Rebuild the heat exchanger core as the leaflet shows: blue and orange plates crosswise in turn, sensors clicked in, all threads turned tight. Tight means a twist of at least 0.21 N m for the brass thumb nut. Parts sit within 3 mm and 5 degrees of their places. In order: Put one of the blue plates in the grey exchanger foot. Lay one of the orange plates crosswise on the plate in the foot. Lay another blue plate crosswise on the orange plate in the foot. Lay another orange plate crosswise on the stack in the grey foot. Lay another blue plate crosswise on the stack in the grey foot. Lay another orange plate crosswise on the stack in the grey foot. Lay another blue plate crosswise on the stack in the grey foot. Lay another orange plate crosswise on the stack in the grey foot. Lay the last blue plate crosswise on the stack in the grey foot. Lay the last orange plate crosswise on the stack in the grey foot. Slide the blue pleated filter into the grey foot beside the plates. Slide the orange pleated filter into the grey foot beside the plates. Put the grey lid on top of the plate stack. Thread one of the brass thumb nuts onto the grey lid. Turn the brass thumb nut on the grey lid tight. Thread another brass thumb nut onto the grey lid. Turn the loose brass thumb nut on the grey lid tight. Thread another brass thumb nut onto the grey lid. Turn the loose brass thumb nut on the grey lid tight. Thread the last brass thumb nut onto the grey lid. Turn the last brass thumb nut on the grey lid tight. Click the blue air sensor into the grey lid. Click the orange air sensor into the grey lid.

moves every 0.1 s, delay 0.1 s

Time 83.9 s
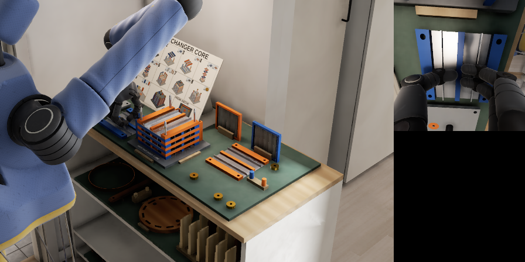C531 R434803766500600500426500433005t500485659i515512660m485513660e491655695

R499478500i500495498e497486493
R499460500t500506496m500495498e495475486
R501446497e496468477
R506440493e499466469
R514439488e502465462
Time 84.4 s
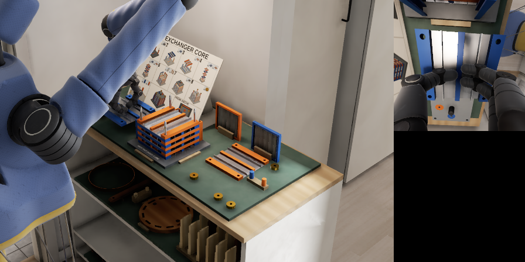C531 R436779764500600501426501433005t500485659i515512661m485512660e489641685

R520438482e505466456
R524445478e507470454
R526458476e509478458
R526475477e511488465
R526489477e513495470
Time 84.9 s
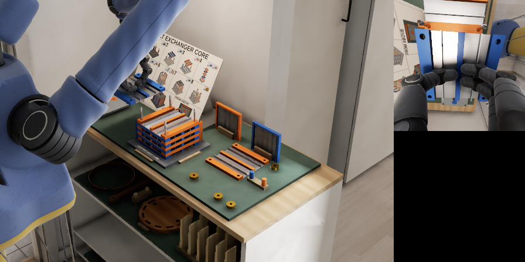C531 R448759754500600501426501433005t500485659i515512661m485512660e494627662

R526496476
R525498476
R524499476
R525499477e513501474
R526498477e511500473
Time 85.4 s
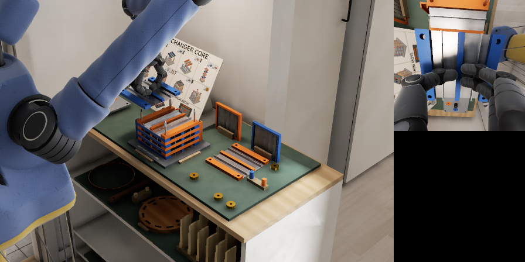C531 R464758740500600500426500433005t500485659i515512661m485512660e502627646

R525498477e511501472
R524499477e512503473
R523499478e511503475
R518502482e509504481
R511507489
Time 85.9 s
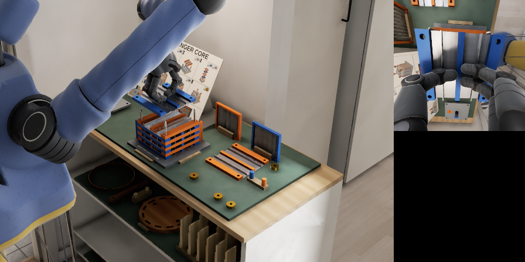C531 R475759730500600501426500433005t500485659i515512661m485512660e507628633

R504508496
R501504499
hold
hold
hold
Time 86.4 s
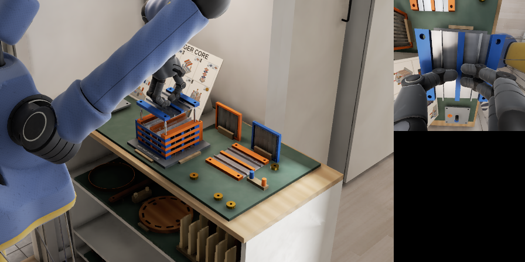C531 R477761729500600500426500433005t500485659i515512661m485512660e508629632

hold
R498504500
R497510500500499500500
R498512500
R499512501
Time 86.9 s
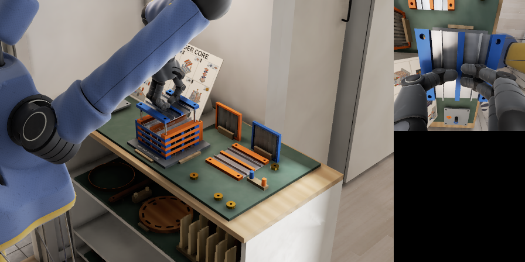C531 R477765729500600500426500432005t500485659i515512661m485512660e510631634

R498521500e506511510
R498529500
R498525500
R499514500
R498504499
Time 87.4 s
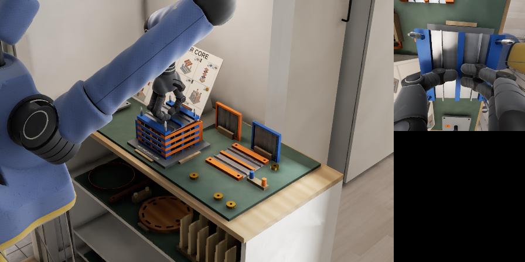C531 R476776729500600500426500432005t500485659i515512661m485512660e513637639

hold
R498498500
hold
hold
hold
R499500500t500503498i500497499m500498499
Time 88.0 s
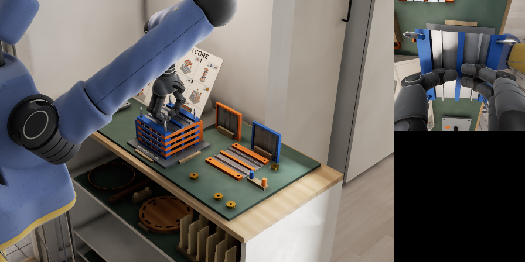C531 R476777729500600500426500432005t500485659i515512661m485512660e513638639

R499499500t500500499i500499500m500499500
R499494500t500498500i500502500m500502500
R499485500t500497500i500503500m500503500
R503471498t500495500i500506500m500505500e493486486
R510461495t500495500i500507500m500506500e491481477
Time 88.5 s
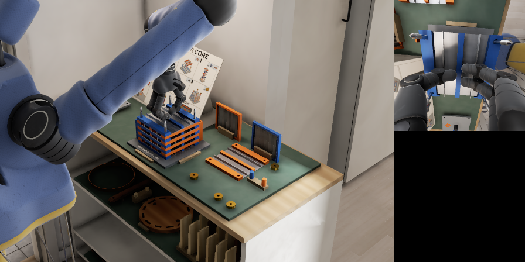C531 R477771728500600500426500432010t500482659i515515661m485515660e511634636

R525464488
R540476482i500503500
R551489478499499500500e518515463
R554497477e522523465
R555503475
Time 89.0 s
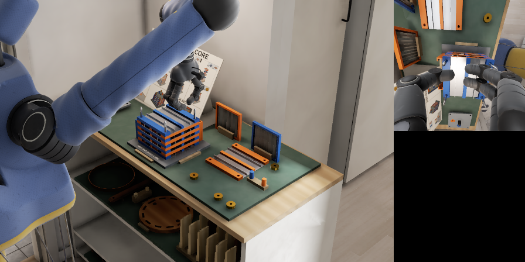C531 R502761718499600500427500432019t500479659i515520661m485519660e516636617

R553508475e522529469
R553523476e525536474
R554540476e524538480
R553553476499499499500e521536486
R549558478e519536490
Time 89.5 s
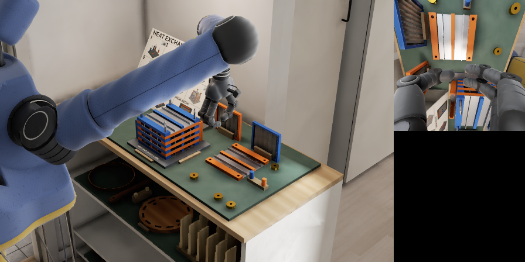C531 R530779706498600500428499431019t500479659i515520661m485519660e527652604

R535557484e517534496
R520552490e515531501
R508536496e512526501
R501521499e509521500
R498507500e505513499
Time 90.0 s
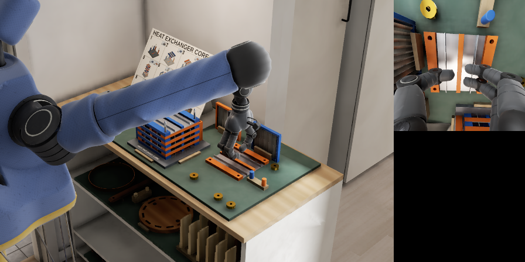C531 R539799702499600500428499431019t500479659i515520661m485519660e534666603

R498501500
hold
hold
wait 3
R498498501
hold
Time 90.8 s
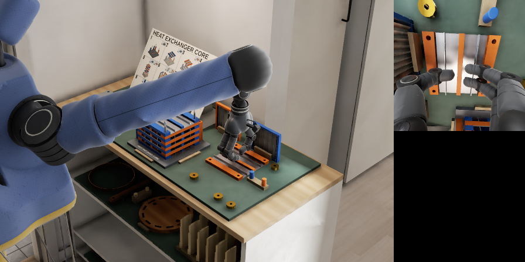C531 R539799702500600500428500431019t500479659i515520661m485519660e534667603

hold
hold
R498505499500499499500e505513498
R498511499e509524496
R499512499e510528495
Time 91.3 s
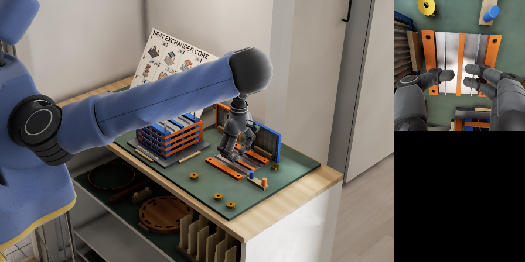C531 R538801702500600500428500430019t500479659i515520661m485519660e536671602

R499508500e507521496
R498504500
hold
hold
hold
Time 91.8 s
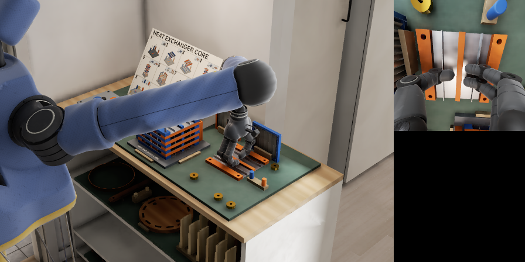C531 R538804702501600500428500430019t500479659i515520661m485519660e537676602

Rt500505500i500495500m500495500
Rt500506500i500494500
Rm500495500
Rt500504500i500494499m500495500
Rt500503500i500494499m500495500
Rt500503500i500494500m500499500
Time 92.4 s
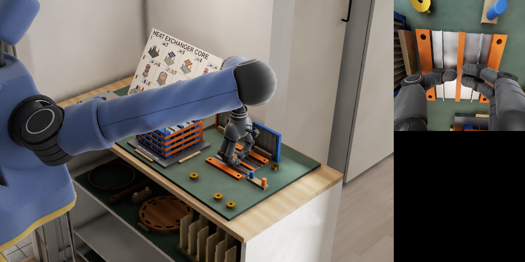C531 R539804702500600500428500430006t500485659i515513660m485513661e537676602

Rt500500499i500499499m500499499
Rt500502497i500498498m500498498
hold
R499498501t500504498i500497499m500496499
Rt500505498
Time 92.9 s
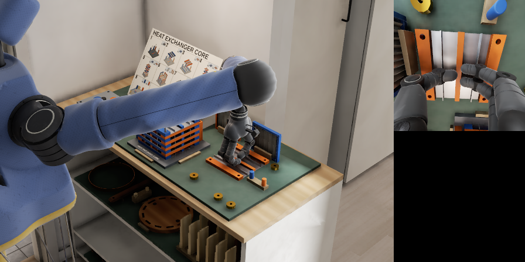C531 R539804702500600500428500430005t500484658i515512660m485512660e537676602

R498496500i500496499m500496499
R498496500t500506497i500496498
R499496500i500495497m500495497
R499495500
R499490500
